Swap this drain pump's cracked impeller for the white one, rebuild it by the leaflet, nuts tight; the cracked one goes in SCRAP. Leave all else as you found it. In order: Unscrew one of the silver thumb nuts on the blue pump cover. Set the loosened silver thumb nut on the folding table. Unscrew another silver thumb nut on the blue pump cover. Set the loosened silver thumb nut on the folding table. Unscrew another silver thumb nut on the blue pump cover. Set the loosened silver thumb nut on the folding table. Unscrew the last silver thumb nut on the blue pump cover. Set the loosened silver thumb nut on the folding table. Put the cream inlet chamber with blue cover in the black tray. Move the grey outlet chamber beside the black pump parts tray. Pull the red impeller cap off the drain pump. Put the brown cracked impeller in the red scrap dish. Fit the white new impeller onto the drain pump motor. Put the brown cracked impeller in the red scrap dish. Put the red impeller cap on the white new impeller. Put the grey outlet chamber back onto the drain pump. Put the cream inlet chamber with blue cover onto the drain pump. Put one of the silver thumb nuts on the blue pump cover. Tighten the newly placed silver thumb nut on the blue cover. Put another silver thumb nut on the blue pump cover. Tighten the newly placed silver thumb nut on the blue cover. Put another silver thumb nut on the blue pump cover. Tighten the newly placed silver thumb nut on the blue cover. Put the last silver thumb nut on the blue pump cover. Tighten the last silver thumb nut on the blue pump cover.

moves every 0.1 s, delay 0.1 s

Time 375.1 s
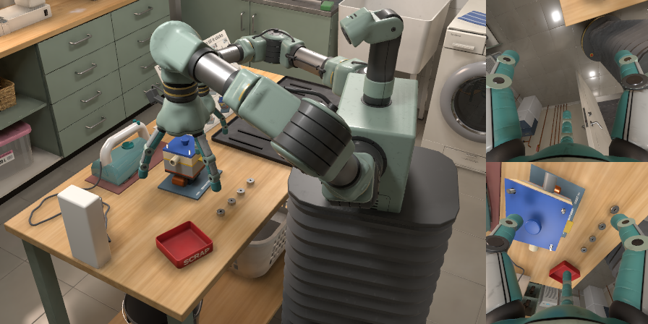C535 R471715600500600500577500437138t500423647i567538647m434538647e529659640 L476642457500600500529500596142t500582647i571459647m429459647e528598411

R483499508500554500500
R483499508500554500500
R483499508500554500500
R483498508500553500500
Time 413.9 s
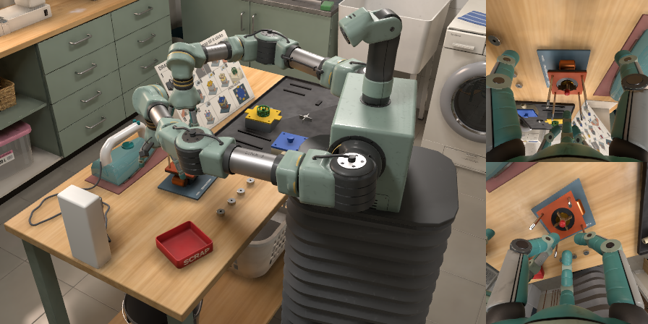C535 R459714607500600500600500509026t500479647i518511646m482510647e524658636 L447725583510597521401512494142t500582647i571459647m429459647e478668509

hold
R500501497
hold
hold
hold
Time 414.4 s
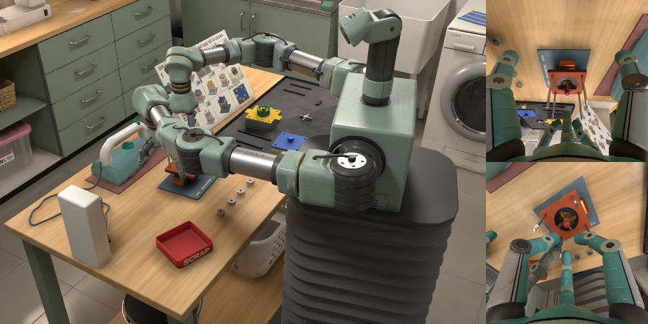C535 R458716606500600500600500507026t500479647i518511646m482510647e523659634 L447725583510597521401512494142t500582647i571459647m429459647e478668509

hold
L502498497
hold
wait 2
R501498498500498501500 L506500497
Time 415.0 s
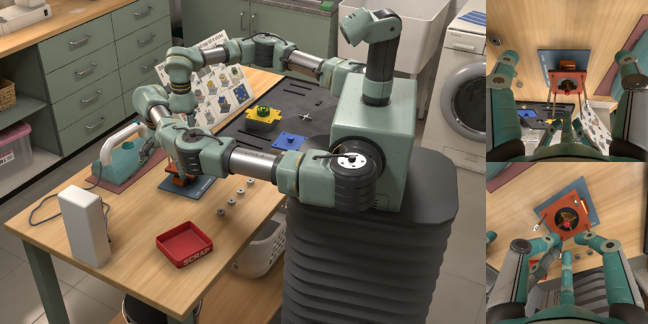C535 R458716606500600500600500508026t500479647i518511646m482510647e523659634 L447725583510597521401512494142t500582647i571459647m429459647e478668509

R501498499500495501500 L510503497
R501498499500490500500 L512511497
R501499499500485500500 L512521497
R501499498500480500500 L510532497
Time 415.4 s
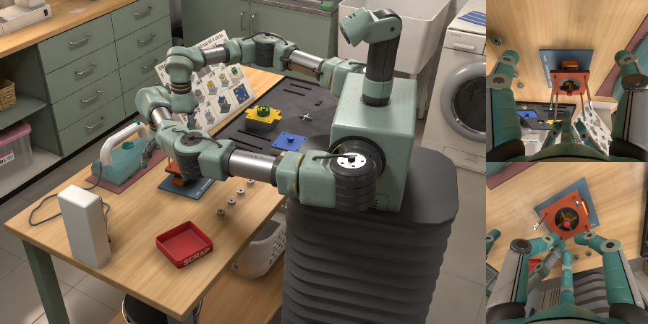C535 R458716606500600500599500514026t500479647i518511646m482510647e523659634 L449727583510597521401512493142t500582647i571459647m429459647e477669507

R501499498500478500500 L507539498
R501498498501476500500 L504543498
R501498499501477500500 L502542498
R501500498500478500500 L502535498
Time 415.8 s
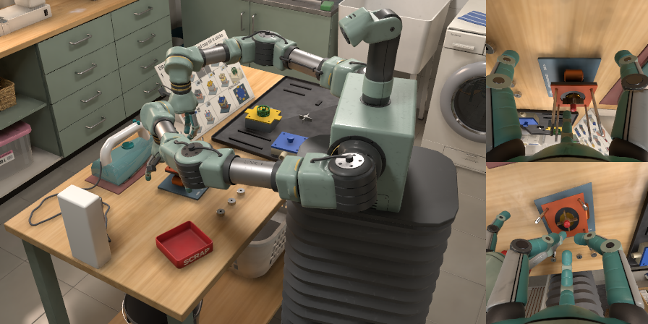C535 R458716606500600500593500536026t500479647i518511646m482510647e523658634 L451739582510597521401512494142t500582647i571459647m429459647e478676507

R501503498500480500500 L502525498
R501512498500485500500 L502514498
R501521499500490500500
R502531499 L501501498
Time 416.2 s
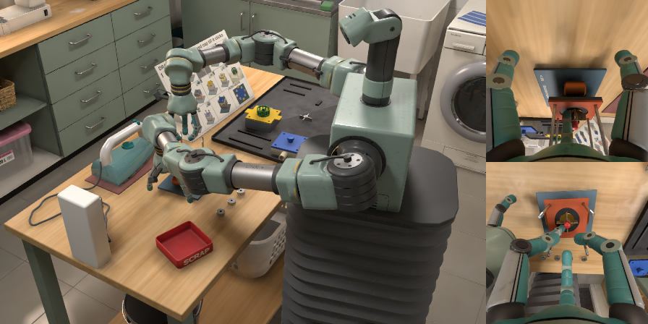C535 R458718606500600500584500554026t500479647i518511646m482510647e523657634 L451747582510597521401512494142t500582647i571459647m429459646e479682508

R501537499
R501540499
R501539499 L501499499500500500500
R501532499
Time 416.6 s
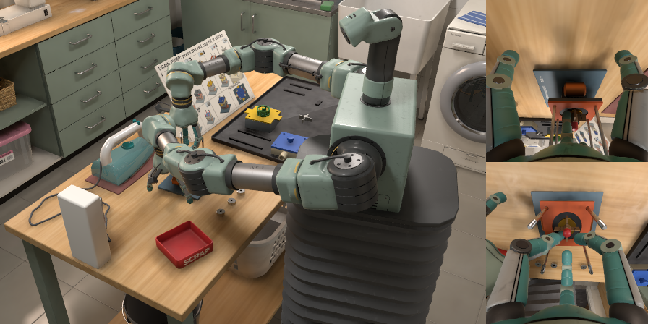C535 R458729606500600500582500557026t500479647i518511646m482510647e523664634 L451747582510597522401512494142t500582647i571459647m428458646e479682508

R501523498t500505500i497498500m504498500 L502499498m501501501
R501512498t500506500i496498500m505497500e498514496
R501505498500499501500t500506500i496498500 Lm501502501
R501501499t500506500i496497500m505497500 Lm502502501
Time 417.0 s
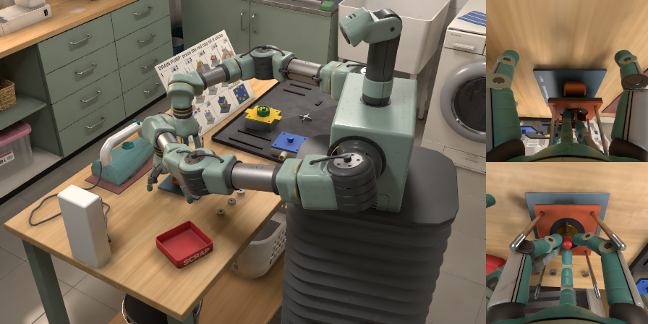C535 R458737606500600500583500556018t500483647i516509647m485509647e522669633 L451747582511597522401512494142t500582647i571459647m428458646e479682508

R501500500500500500500t500506500i496497500m505497500
R501498499t500506500i496497500m505497500
Rt500502499i498499499m502499499
Rt500509494i489493493m512493492
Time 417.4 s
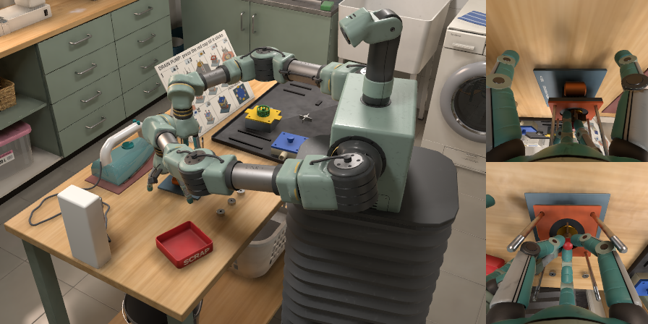C535 R458737606500600500582500557011t500488648i513508648m488507648e523670634 L451747582511597522401512494142t500582647i571459647m428459647e479682508

Rt500517490i479488486m521488485
Rt500521487i474485481m526485480
hold
Ri474485481m524487482 Lm503502501
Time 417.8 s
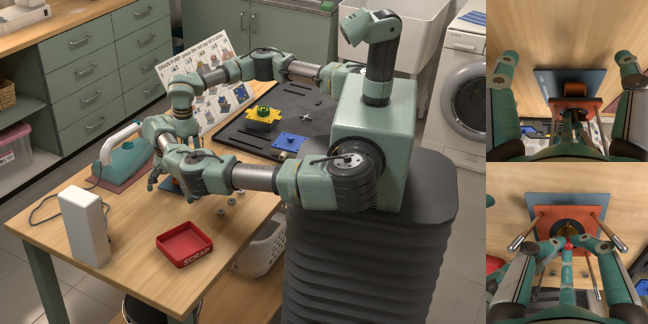C535 R458737606500600500582500557007t500490646i512507646m491505646e523670634 L451747582511597522401512494142t500582647i571459647m428459647e479682508

L501500498
L501502498
L501504498
R501497499 L502506498
R501496499 L502507499
R501494499 L502507499
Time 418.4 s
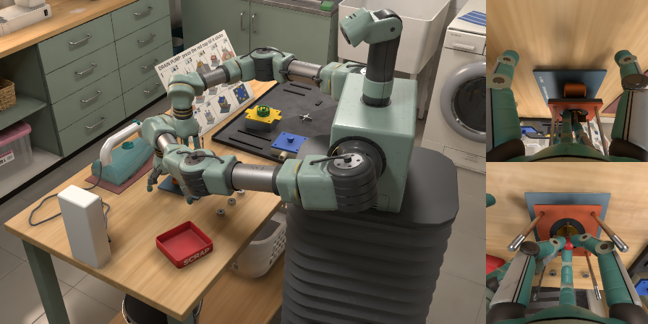C535 R458737606500600500582500557007t500490646i512507646m491505646e523670634 L451748582511597522401512494142t500582647i571459647m429458646e479683508

R501493499 L502507499m503504502
R501491499 L502508499
R501488499 Lm504506503
R501490500 Lm505507503
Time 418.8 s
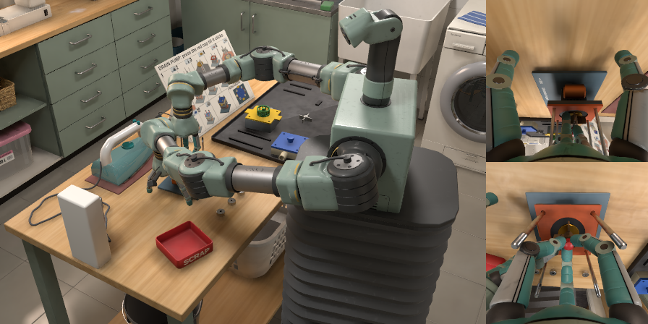C535 R458735605500600500582500557007t500490646i513507646m491505646e522670634 L450749582511596524401513494142t500582647i571459647m427456645e479684507

R501491500i473485480m524488483 Lm506508504
R500491501 Lm507509504
R500492500 Lm508509505
R501494500 Lm509510505
